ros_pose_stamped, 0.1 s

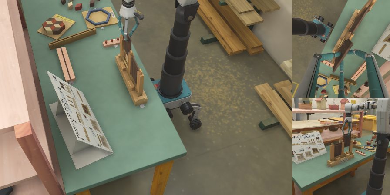R 374 74 291, 0 -2 -100, 100 1 0, 23, tips 0 -7 200, 19 13 200, -19 13 200. Base. Camera 785 1196 1374, -26 -53 -80, -93 37 6
pose: {position: {x: 0.3737, y: 0.0741, z: 0.2911}, orientation: {x: 0.705, y: 0.709, z: -0.007, w: 0.006}}
gripper: {position: 0.0230}
thumb: {thumb_x: 0.0000, thumb_y: -0.0075, thumb_z: 0.2000}
index: {index_x: 0.0190, index_y: 0.0131, index_z: 0.1996}
middle: {middle_x: -0.0194, middle_y: 0.0126, middle_z: 0.2000}
base: {forward: 0.0000, left: 0.0000, turn_left: 0.000}

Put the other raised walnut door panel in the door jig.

pose: {position: {x: 0.3731, y: 0.0743, z: 0.2472}, orientation: {x: 0.705, y: 0.709, z: -0.005, w: 0.006}}
gripper: {position: 0.0084}
thumb: {thumb_x: 0.0000, thumb_y: 0.0105, thumb_z: 0.1933}
index: {index_x: 0.0166, index_y: -0.0006, index_z: 0.1973}
middle: {middle_x: -0.0200, middle_y: 0.0007, middle_z: 0.1984}
base: {forward: 0.0000, left: 0.0001, turn_left: 0.000}
